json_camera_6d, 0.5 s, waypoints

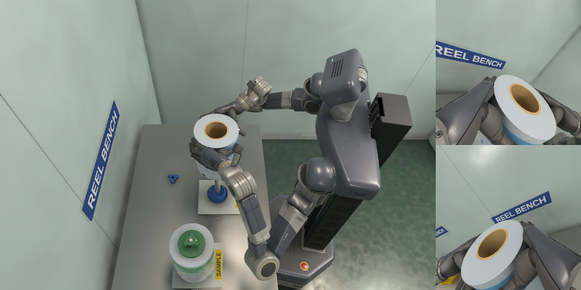R 6 -39 1112, -20 95 -22, -98 -17 14, 96, tips 14 -37 105, 21 131 106, 4 130 108, -13 131 104, -30 124 84. L -3 -8 1089, 18 -47 86, 98 15 -12, 96, tips 14 37 105, 21 -131 106, 4 -131 108, -13 -131 104, -31 -124 84. Base. Camera 1311, 0 -61 -79
{"right": {"position": [0.006, -0.039, 1.112], "rotation": [-0.100, -0.246, -0.964, -0.976, -0.166, 0.144], "gripper": 0.096, "thumb": [0.014, -0.037, 0.105], "index": [0.021, 0.131, 0.106], "middle": [0.004, 0.130, 0.108], "ring": [-0.013, 0.131, 0.104], "little": [-0.030, 0.124, 0.084]}, "left": {"position": [-0.003, -0.008, 1.089], "rotation": [0.076, -0.870, -0.488, 0.981, 0.152, -0.120], "gripper": 0.096, "thumb": [0.014, 0.037, 0.105], "index": [0.021, -0.131, 0.106], "middle": [0.004, -0.131, 0.108], "ring": [-0.013, -0.131, 0.104], "little": [-0.031, -0.124, 0.084]}, "base": [0.000, 0.000, 0.000]}

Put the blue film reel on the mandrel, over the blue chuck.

{"right": {"position": [0.012, 0.023, 1.172], "rotation": [-0.082, -0.208, -0.975, -0.979, -0.166, 0.118], "gripper": 0.096, "thumb": [0.022, -0.031, 0.109], "index": [0.026, 0.107, 0.118], "middle": [0.004, 0.126, 0.110], "ring": [-0.013, 0.131, 0.104], "little": [-0.031, 0.126, 0.084]}, "left": {"position": [0.007, 0.035, 1.164], "rotation": [0.098, -0.876, -0.473, 0.979, 0.170, -0.112], "gripper": 0.096, "thumb": [0.025, 0.032, 0.108], "index": [0.027, -0.117, 0.115], "middle": [0.004, -0.130, 0.109], "ring": [-0.013, -0.131, 0.104], "little": [-0.031, -0.126, 0.083]}, "base": [0.000, 0.000, 0.000]}
